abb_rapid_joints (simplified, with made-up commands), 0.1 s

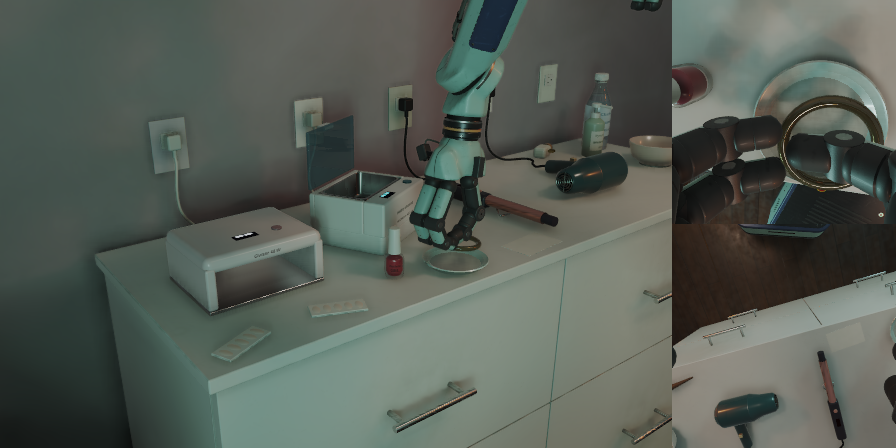R joints -35 32 4 73 -51 106 -82, 532 28 419, 0 0 -100, 0 100 0, 152, tips 0 -92 177, 15 90 178, -15 90 178. L joints 8 41 -9 98 -46 51 115, 581 399 43, -6 12 -99, 46 -88 -14, 1, tips 0 13 159, 15 -10 160, -15 -10 159. Torso joints 516. Camera -333 818 457, 91 -23 -35, -26 -97 -3
T_ROB_R: MoveAbsJ [-35.3,31.9,4.0,73.4,-51.3,106.4,-82.0], v10, fine, tool0;
T_ROB_R: g_MoveTo 152.3;
T_ROB_R: Set_thumb [0.0,-91.8,176.7];
T_ROB_R: Set_index [15.2,90.1,178.2];
T_ROB_R: Set_middle [-15.2,90.1,178.2];
T_ROB_L: MoveAbsJ [7.6,40.6,-8.7,97.9,-45.7,50.5,114.9], v10, fine, tool0;
T_ROB_L: g_MoveTo 0.6;
T_ROB_L: Set_thumb [0.0,12.9,158.6];
T_ROB_L: Set_index [15.2,-10.3,159.9];
T_ROB_L: Set_middle [-15.2,-10.1,159.4];
Set_torso [515.9];

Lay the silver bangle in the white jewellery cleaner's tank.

T_ROB_L: MoveAbsJ [7.2,39.6,-8.7,97.9,-45.5,52.0,114.0], v80, fine, tool0;
T_ROB_L: g_MoveTo 0.0;
T_ROB_L: Set_thumb [0.0,1.9,151.3];
T_ROB_L: Set_index [15.2,-0.6,154.0];
T_ROB_L: Set_middle [-15.2,-1.6,155.2];
